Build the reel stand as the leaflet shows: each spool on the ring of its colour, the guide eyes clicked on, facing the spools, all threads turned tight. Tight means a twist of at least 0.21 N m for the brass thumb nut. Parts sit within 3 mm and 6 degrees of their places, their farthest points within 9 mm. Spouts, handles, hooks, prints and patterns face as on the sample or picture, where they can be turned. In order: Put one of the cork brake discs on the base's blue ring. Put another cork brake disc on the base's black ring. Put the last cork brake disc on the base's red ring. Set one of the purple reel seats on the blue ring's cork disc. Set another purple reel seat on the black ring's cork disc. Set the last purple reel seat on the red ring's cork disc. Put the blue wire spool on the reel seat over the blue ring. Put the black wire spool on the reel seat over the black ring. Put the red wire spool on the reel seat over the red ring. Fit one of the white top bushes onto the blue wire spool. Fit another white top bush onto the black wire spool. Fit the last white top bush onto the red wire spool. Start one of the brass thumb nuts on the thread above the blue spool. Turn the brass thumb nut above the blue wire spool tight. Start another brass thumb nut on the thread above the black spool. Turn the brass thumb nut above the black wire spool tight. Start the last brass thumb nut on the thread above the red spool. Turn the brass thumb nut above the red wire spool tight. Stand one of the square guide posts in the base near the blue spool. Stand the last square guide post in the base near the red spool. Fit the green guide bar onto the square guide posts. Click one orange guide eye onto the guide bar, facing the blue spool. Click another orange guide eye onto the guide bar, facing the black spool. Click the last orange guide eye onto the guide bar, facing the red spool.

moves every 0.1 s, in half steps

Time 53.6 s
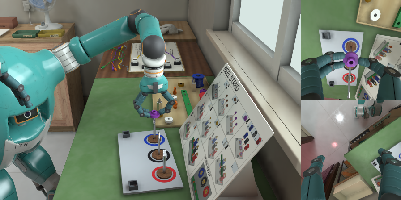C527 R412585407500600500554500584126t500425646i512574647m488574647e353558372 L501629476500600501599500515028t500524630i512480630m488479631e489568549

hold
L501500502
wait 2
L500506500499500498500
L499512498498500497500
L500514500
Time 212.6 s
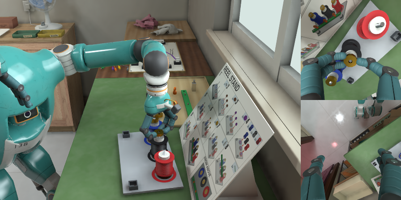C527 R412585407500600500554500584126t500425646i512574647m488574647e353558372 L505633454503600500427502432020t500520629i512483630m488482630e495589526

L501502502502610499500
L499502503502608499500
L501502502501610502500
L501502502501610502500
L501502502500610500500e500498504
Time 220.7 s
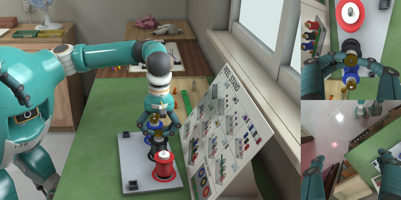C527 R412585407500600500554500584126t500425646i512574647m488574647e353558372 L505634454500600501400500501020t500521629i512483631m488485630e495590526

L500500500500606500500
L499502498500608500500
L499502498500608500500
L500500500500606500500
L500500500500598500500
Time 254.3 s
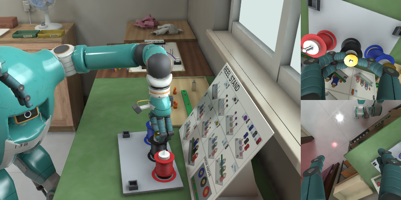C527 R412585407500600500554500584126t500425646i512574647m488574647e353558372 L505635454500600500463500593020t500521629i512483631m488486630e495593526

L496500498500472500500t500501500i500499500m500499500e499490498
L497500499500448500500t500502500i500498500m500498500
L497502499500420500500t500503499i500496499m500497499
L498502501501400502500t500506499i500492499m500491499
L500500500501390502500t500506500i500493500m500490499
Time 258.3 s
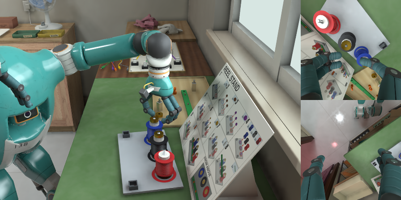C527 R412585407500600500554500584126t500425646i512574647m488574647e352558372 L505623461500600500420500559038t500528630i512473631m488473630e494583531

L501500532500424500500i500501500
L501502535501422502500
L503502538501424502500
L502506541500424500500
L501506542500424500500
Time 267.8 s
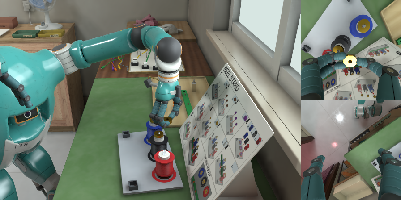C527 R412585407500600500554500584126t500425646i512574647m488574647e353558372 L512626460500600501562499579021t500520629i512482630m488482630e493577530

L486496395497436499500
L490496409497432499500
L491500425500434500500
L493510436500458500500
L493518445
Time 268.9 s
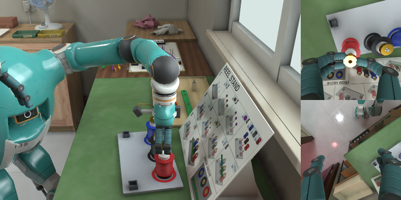C527 R412585407500600500554500584126t500425646i512574647m488574647e353558372 L508630432499600500511500599021t500520629i512482630m488482630e484580502

hold
L501504502
L500510500
L500512500
L500512500
hold
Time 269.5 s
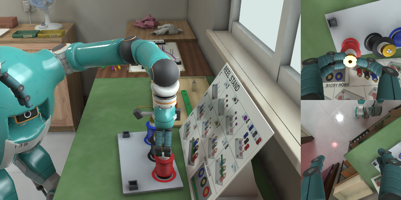C527 R412585407500600500554500584126t500425646i512574647m488574647e352558372 L508632432499600500511500599021t500520629i512482630m488482630e485581502

L500502500
hold
hold
Lt500493497m500505499
hold
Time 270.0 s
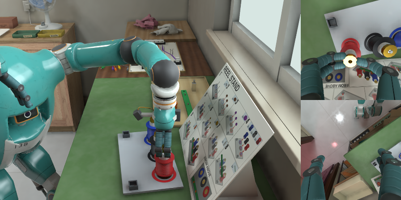C527 R412585407500600500554500584126t500425646i512574647m488574647e352558372 L508632432499600500511500599021t500520629i512482630m488482630e485581502

hold
L500506500
L500512500
L500510500
hold
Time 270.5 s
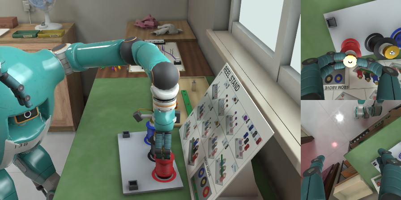C527 R412585407500600500554500584126t500425646i512574647m488574647e352558372 L508634432500600500511500599021t500519629i512482630m488482630e485582502

hold
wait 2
L502502499500524500500
L502502499500550500500
L502502499500576500500
L502502499500594500500
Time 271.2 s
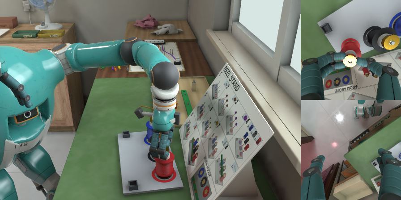C527 R412585407500600500554500584126t500425646i512574647m488574647e352558372 L508634432500600500544500590021t500519629i512482630m488482630e485582502

L502502499500602500500
L502502499500606500500
L502502499502606499500
L502502499502604499500
L499502498500604500500
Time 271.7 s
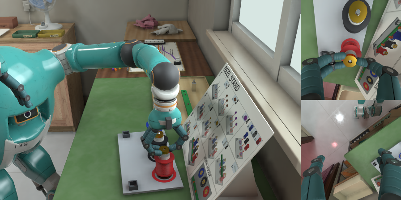C527 R412585407500600500554500584126t500425646i512574647m488574647e352558372 L508634432500600501599500514021t500519629i512482630m488482630e485584502

L499502498500604500500
L499502498500606500500
L499502498500604500500
L500502500500604500500
L500502500500606500500
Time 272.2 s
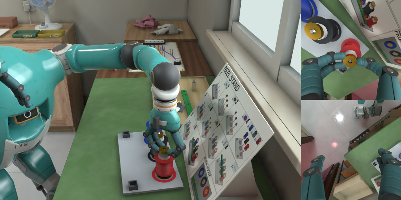C527 R412585407500600500554500584126t500425646i512574647m488574647e352558372 L508634431499600501574501432021t500519629i512482630m488482630e486585501

L498502501500606500500
L498502501500604500500
L498502501502604499500
L498502501502606499500
L498502501500606500500
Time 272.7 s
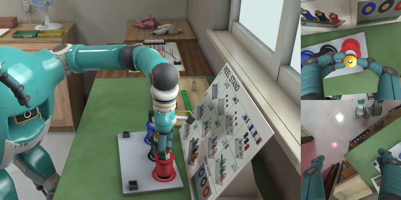C527 R412585407500600500554500584126t500425646i512574647m488574647e352558372 L508634431500600502484501401021t500520629i512482630m488482630e485586501

L498502501500604500500
L499502503500604500500
L499502503501604502500
L501502502501604502500
L501502502500606500500
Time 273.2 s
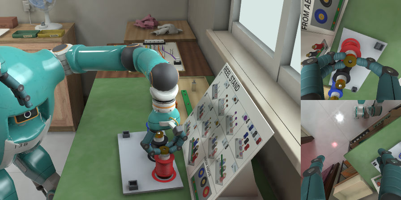C527 R412585407500600500554500584126t500425646i512574647m488574647e352558372 L508634431500600502405500468021t500520629i512482630m488482630e486587501

L501500502500604500500
L501500502500604500500
L501502502500604500500
L501502502498604501500
L503500501498606501500
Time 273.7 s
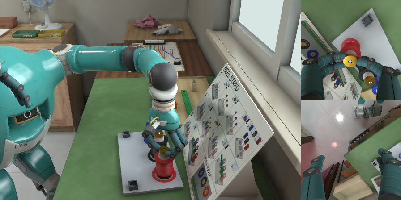C527 R412585407500600500554500584126t500425646i512574647m488574647e352558372 L508634432501600501421500561021t500519629i512482630m488482630e486588502

L503500501500598500500
L501502502500560500500
hold
L503500501501504502500
hold
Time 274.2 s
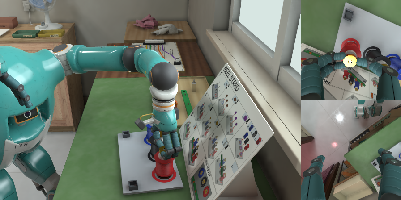C527 R412585407500600500554500584126t500425646i512574647m488574647e352558372 L508634432500600500458500591021t500520629i512482630m488482630e486588502

hold
L502500499500496500500t500495498i500505498m500504498
L502500499500490500500t500498499i500502499m500501499
L503500498500472500500t500501500i500499500m500499500
L502500499500448500500t500502500i500498500m500498500e500492500
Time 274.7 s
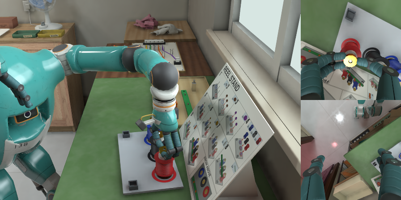C527 R412585407500600500554500584126t500425646i512574647m488574647e353558372 L508634432500600501453499588022t500520629i512482630m488481630e486588501

L502500499500422500500t500503500i500496500m500496500
L502498499500402500500t500504500i500495500m500495500
L499500498500396500500t500505500i500494500m500495500
L499500498500396500500t500505500
L500500500500394500500t500502500i500498500
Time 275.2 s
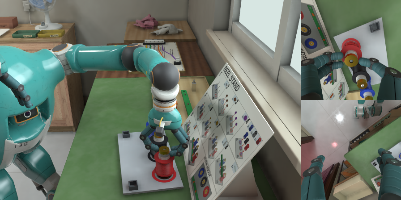C527 R412585407500600500554500584126t500425646i512574647m488574647e352558372 L508634432500600501404499526033t500526629i512476630m488476630e486587501

L500500500500394500500
L500500500500394500500t500499500
L500500500499396498500
L500500500499396498500
L500500500500394500500
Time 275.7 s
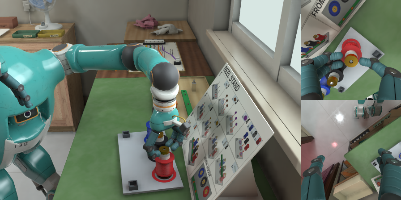C527 R412585407500600500554500584126t500425646i512574647m488574647e352558372 L508634432500600501432501427035t500527629i512475630m488475631e486587502

L500500500498394501500
L500500500500396500500
L501500502500396500500
L500500500500394500500e498490504
L500500500500394500500
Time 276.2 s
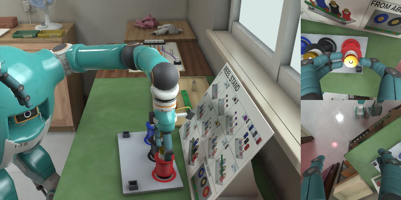C527 R412585407500600500554500584126t500425646i512574647m488574647e352558372 L508634432500600500525500403035t500527629i512475630m488475631e486585502

L500498500500394500500
L500500500500396500500
L500500500498396501500
L500500500498394501500
L500500500500394500500
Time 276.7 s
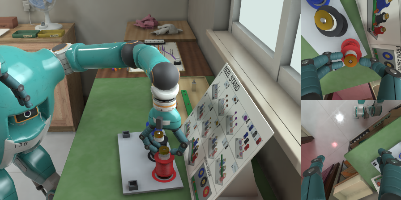C527 R412585407500600500554500584126t500425646i512574647m488574647e352558372 L508634432500600500595500468035t500527629i512475630m488475631e486584502

L500500500500394500500
L500500500500396500500
L500500500500394500500
L500500500500394500500
L500500500500394500500
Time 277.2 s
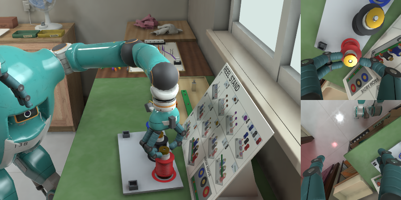C527 R412585407500600500554500584126t500425646i512574647m488574647e352558372 L508634432500600501578499562035t500527629i512475630m488475631e485583502

L500500500500396500500
L500500500498396501500
L500500500498402501500
L500500500500438500500
L500500500500478500500
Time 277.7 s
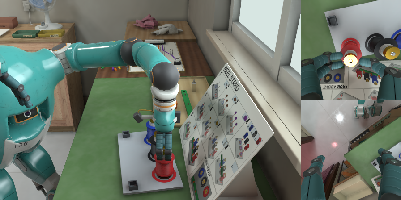C527 R412585407500600500554500584126t500425646i512574647m488574647e352558372 L508634432500600501505499600035t500527629i512475630m488475631e485582502

hold
hold
L500500500500504500500t500495500i500505500m500505500
hold
L500500500500506500500m500505500
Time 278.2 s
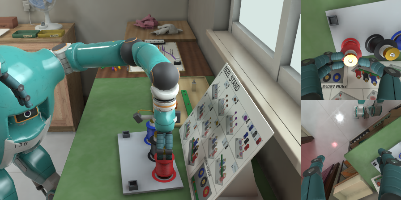C527 R412585407500600500554500584126t500425646i512574647m488574647e352558372 L508634432500600500505500600029t500524629i512478630m488478631e485582502

L500500500500506500500t500497500i500505500m500505500
L500500500500506500500t500503500i500504500m500505500
L500500500500508500500t500503500i500502500m500505500
L500500500500518500500t500501500i500501500m500500499
L500500500500534500500t500495498i500503498m500502498
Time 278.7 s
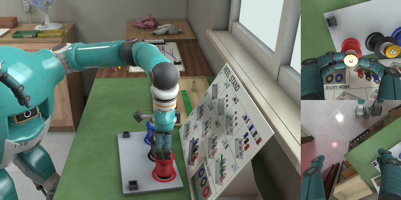C527 R412585407500600500554500584126t500425646i512574647m488574647e352558372 L508634431500600500514500599026t500525629i512481631m488483631e485583502

L498500501500564500500t500490496i500507497m500505497
L498500501500592500500t500489495i500509496m500508496
L498500501502604499500t500492496i500508497m500507497
L498500501502608499500t500492496i500508496
L499498503500608500500m500507497e502500499
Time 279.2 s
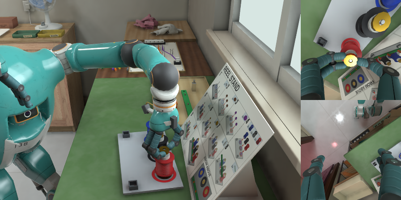C527 R412585407500600500554500584126t500425646i512574647m488574647e352558372 L508634431500600501576499566021t500521628i512482630m488484629e485584502

L499500503500606500500
L499500503500606500500i500508497
L499498503500606500500
L501498502500606500500
L502500503500606500500
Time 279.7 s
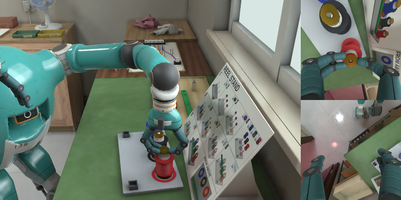C527 R412585407500600500554500584126t500425646i512574647m488574647e352558372 L508634431499600500592501462021t500521628i512482630m488484630e486585501

L502500503499606498500
L502500503499606498500
L502500503500606500500
L504500502502604499500
L504500502500604500500
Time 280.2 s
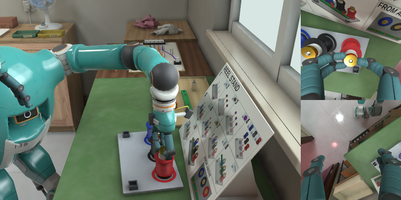C527 R412585407500600500554500584126t500425646i512574647m488574647e353558372 L508634431500600501517501402020t500521628i512482630m488484629e486586501

L504500502500606500500
L506500501499606498500
L504500500499606498500
L504500500500606500500
L504500500500606500500
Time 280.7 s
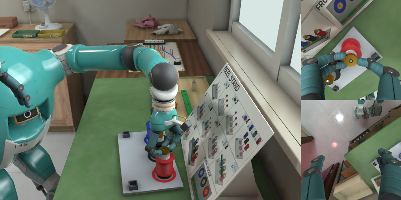C527 R412585407500600500554500584126t500425646i512574647m488574647e353558372 L508634432500600501426500432021t500521628i512482630m488484629e486587502

L504500500500606500500
L504500500500608500500
L502500499500606500500
L502500499500606500500
L502500499500606500500
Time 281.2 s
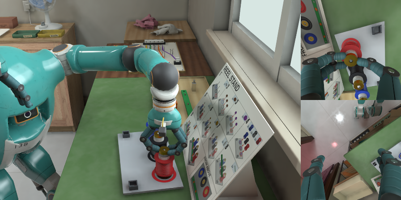C527 R412585407500600500554500584126t500425646i512574647m488574647e353558372 L508634432500600501403500525020t500521628i512482630m488485629e486588502

L501500497500606500500
L501500497500606500500
L499500498500600500500
L499500498500562500500
L500500500500522500500
